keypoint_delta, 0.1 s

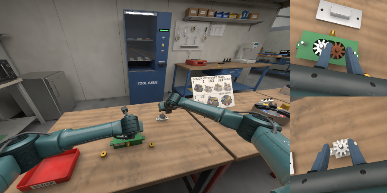R 133 411 575, -10 76 64, 99 0 15, 40. L -80 411 385, -14 77 62, 98 1 20, 30. Base. Camera 507, 0 46 89, 100 0 0

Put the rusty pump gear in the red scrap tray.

R500500500 L499519505495501499504501501 B500500500
